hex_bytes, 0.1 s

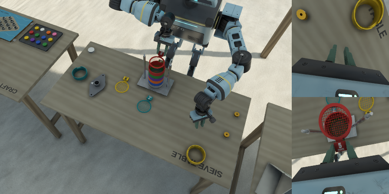R 101 999 931, -11 97 -23, -91 0 41, 35. L 313 1158 520, 8 97 -23, -95 1 -32, 24. Base. Camera 1241, 0 85 52, 100 -1 0

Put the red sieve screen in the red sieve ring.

7D080085E800800800C5D8067FC807800800800C7D800800800
